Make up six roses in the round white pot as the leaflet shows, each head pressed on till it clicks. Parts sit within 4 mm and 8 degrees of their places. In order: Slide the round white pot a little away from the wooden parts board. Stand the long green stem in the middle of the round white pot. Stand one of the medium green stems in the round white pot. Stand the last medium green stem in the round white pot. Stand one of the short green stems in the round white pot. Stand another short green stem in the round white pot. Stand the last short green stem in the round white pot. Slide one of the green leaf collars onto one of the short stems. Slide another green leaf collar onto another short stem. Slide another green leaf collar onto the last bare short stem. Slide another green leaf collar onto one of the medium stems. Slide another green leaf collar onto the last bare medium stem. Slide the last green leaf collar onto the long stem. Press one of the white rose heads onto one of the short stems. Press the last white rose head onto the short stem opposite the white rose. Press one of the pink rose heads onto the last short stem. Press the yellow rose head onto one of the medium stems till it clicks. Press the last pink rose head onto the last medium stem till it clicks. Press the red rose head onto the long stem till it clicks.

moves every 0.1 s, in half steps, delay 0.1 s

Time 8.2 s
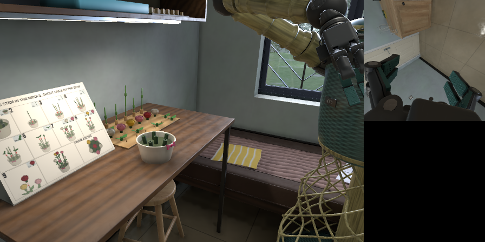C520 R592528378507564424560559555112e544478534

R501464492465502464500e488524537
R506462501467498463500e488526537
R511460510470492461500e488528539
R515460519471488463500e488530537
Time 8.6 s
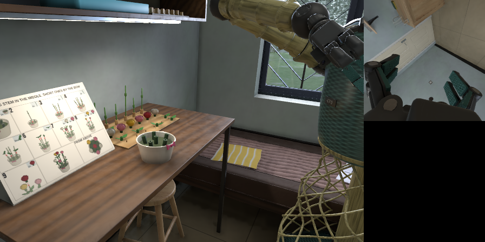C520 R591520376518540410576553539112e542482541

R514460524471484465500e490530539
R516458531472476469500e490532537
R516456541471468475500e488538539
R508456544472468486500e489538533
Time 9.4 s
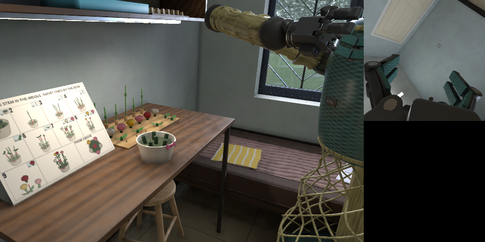C520 R594503391557497418572550548112e538497557

R471498534479480529500e493536517
R468508536481482531500e493538517
R464520535485482532500e493538519
R458530536491482533500e494538515
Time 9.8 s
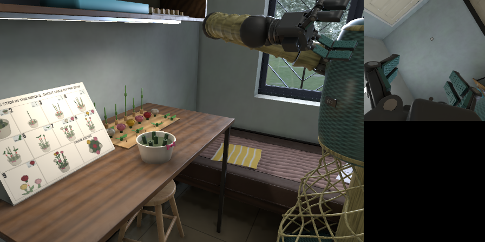C520 R588503399568499427552571548112e537505561

R452540535495484536500e495536517
R446548534499486536500e496534516
R440556535500488536500e497532518
R434564536504490537500e498532516
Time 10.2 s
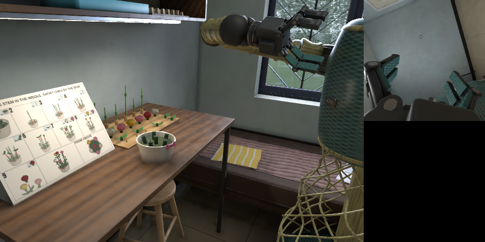C520 R579511406574513434530582549112e536511564

R428568537508494538500e499530518
R421570539513496536500e499530518
R417570538515498535500e500526514
R413572539519500535500e500530514
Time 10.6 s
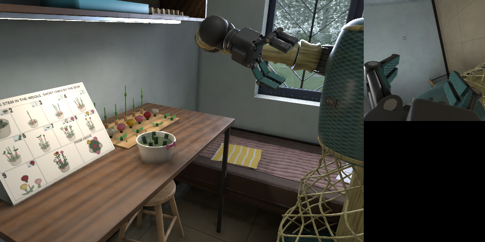C520 R564525414571536439505583555112e536518568

R408574545521502536500e502526516
R406570548521504534500e502526516
R403568550523506532500e502524514
R403566552524508530500e502520512
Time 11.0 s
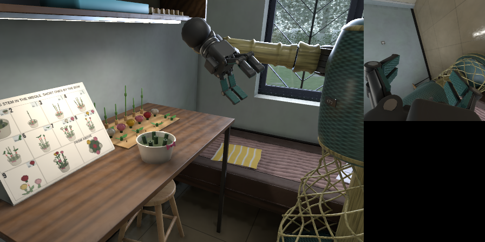C520 R544541424559560445486574566112e536525572

R402562556526510528500e502524512
R404556558526510526500e502522512
R410554561527512524500e504518515
R414550562525512524500e504518515
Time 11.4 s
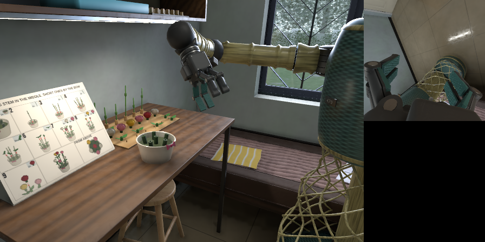C520 R523555436542579455478557579112e536531575

R415546564525512522500e502520510
R420536563525514520500e502512510
R428536562526514518500
R432530562524514518500
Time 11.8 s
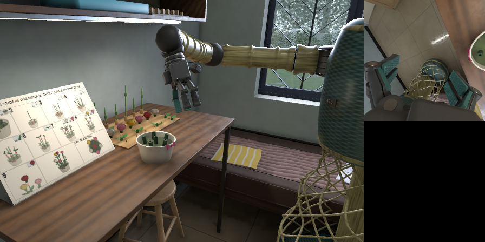C520 R505565450525591467479538590112e537535578

R436526563522514515500
R442524560520514513500
R447520555518514513500
R456518552518512513500
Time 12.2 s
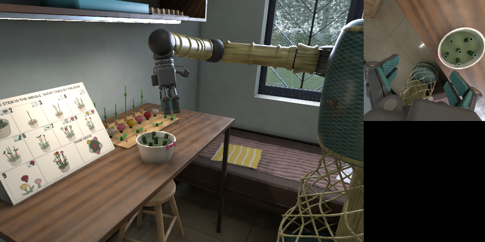C520 R491571464513597481486521597112e538529582

R461514547517510511500
R465512543515510508500
R472510538513510506500
R477506533511508506500
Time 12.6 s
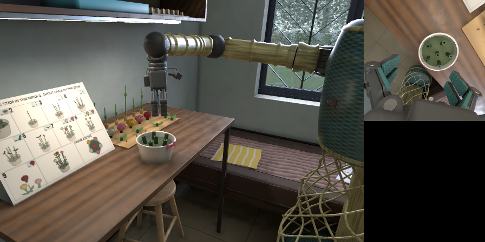C520 R482575475504600492493509599112e539525584

R480506527509506505500
R485504520507504505500
R489504517506504503500
R495502509
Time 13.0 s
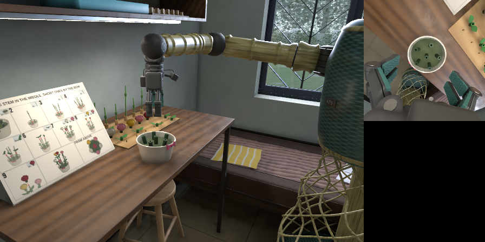C520 R478576481501600498498502600112e540522585

R497500504
hold
hold
hold
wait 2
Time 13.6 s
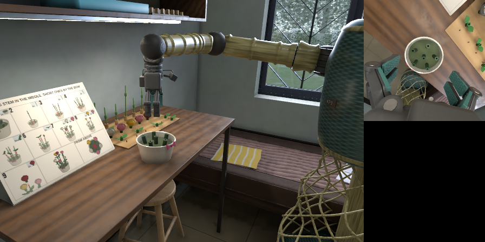C520 R477577482500600500499500600112e540522585

R502500498
hold
hold
R500502500502500500460
R496514499502500500460
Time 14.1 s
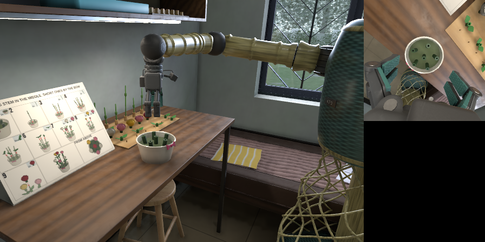C520 R477577482500600500499500600111e540522585

R494530497500500500460
R492548497500500500460e498526500
R490560497500500500460e495532493
R492564497500500500470e497532495
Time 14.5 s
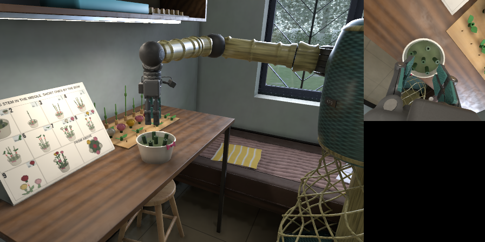C520 R476584482500600500499500600054e539524584

R494558497e498526498
R498550498e498522498
R500544500e498522498
R500534500e497518504
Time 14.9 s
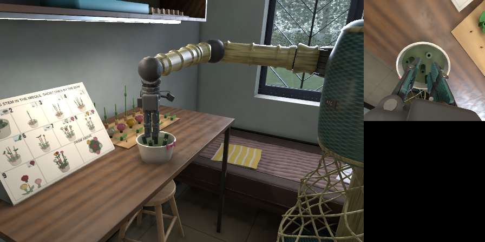C520 R475597481500600500499500600028e539530583

R500526500e501514504
R500514498
hold
R500500500
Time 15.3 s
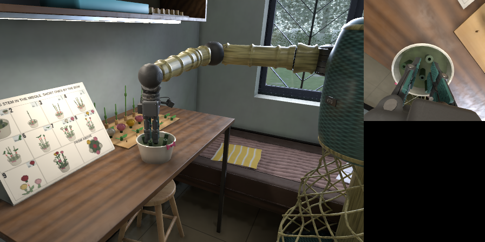C520 R474601481500600500499500600028e539533582

hold
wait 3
R500498498
hold
hold
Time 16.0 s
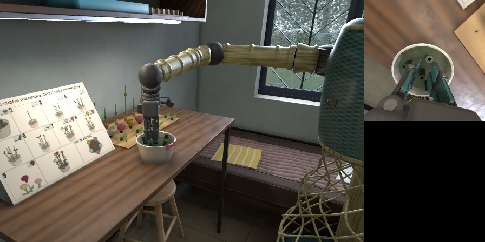C520 R474601481500600500499500600028e539533583

hold
R500500500500500500472
hold
hold
hold
